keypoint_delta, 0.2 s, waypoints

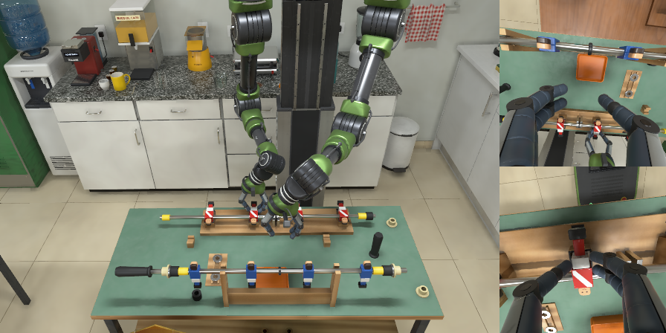R -18 1092 1104, 1 100 -1, 100 -1 -3, 27, tips 0 -24 146, 12 18 146, -12 21 147. L 69 907 808, 0 100 0, -100 0 2, 45, tips 0 32 145, 12 -30 146, -12 -30 147. Base. Camera 2022, -2 62 78, 100 3 0

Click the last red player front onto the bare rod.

R500500500488499500512499499t500493500i500510500m500508500 L500500500504500500495500500t500500500i500500500m500500500 B500500500
